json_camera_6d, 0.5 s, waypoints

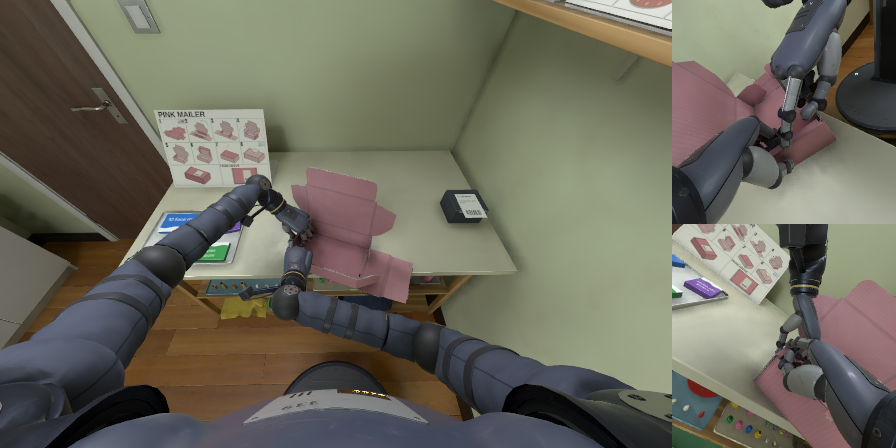R -122 121 697, -2 27 96, -1 -96 27, 0, tips 33 80 91, 29 120 117, 5 40 64, -10 37 59, -22 38 54. L -127 55 760, 0 61 79, -94 -28 21, 5, tips 15 -39 122, 20 -58 124, 4 -59 124, -13 -60 121, -28 -59 109. Base. Head 0 52. Camera 1451, 0 -62 -79
{"right": {"position": [-0.122, 0.121, 0.697], "rotation": [-1.000, 0.008, -0.023, -0.014, -0.962, 0.274], "gripper": 0.000, "thumb": [0.033, 0.080, 0.091], "index": [0.029, 0.120, 0.117], "middle": [0.005, 0.040, 0.064], "ring": [-0.010, 0.037, 0.059], "little": [-0.022, 0.038, 0.054]}, "left": {"position": [-0.127, 0.055, 0.760], "rotation": [-0.348, 0.742, -0.573, -0.937, -0.276, 0.212], "gripper": 0.005, "thumb": [0.015, -0.039, 0.122], "index": [0.020, -0.058, 0.124], "middle": [0.004, -0.059, 0.124], "ring": [-0.013, -0.060, 0.121], "little": [-0.028, -0.059, 0.109]}, "base": [0.000, 0.000, 0.000], "head": [-0.001, 0.907]}

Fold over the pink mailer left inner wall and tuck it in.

{"right": {"position": [-0.119, 0.129, 0.709], "rotation": [-1.000, 0.016, -0.006, -0.017, -0.949, 0.314], "gripper": 0.000, "thumb": [0.032, 0.076, 0.097], "index": [0.028, 0.103, 0.124], "middle": [0.005, 0.040, 0.064], "ring": [-0.010, 0.037, 0.059], "little": [-0.021, 0.038, 0.055]}, "left": {"position": [-0.127, 0.057, 0.764], "rotation": [-0.344, 0.737, -0.582, -0.939, -0.271, 0.212], "gripper": 0.026, "thumb": [0.015, -0.026, 0.124], "index": [0.020, -0.069, 0.125], "middle": [0.004, -0.069, 0.125], "ring": [-0.013, -0.069, 0.121], "little": [-0.028, -0.071, 0.109]}, "base": [0.000, 0.000, 0.000], "head": [-0.016, 0.900]}
